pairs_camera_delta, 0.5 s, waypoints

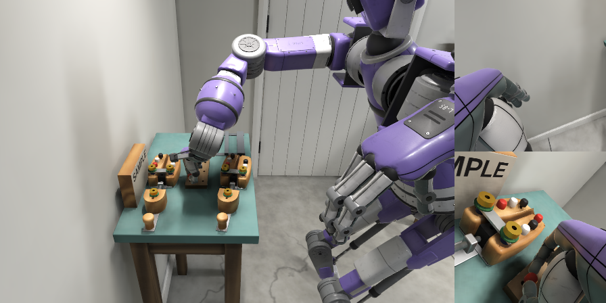R -107 78 925, -3 82 57, -37 -54 76, 3, tips 18 33 106, 18 58 108, 7 44 69, -10 40 61. L 171 67 353, 0 85 52, 99 -9 14, 96, tips 15 12 123, 21 -106 124, 4 -106 125, -13 -107 122. Base. Camera 573, 0 -85 -52

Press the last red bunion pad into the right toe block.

R: position x=+78 y=-49 z=+16 rotation rx=-0.5 ry=+24.4 rz=+14.6 grip=-3 thumb thumb_x=+0 thumb_y=+6 thumb_z=-2 index index_x=+1 index_y=-7 index_z=-3 middle middle_x=+0 middle_y=+0 middle_z=-4 ring ring_x=+0 ring_y=+1 ring_z=-4 | L: position x=+0 y=+0 z=+0 | base forward=+0 left=+0 turn_left=+0.0
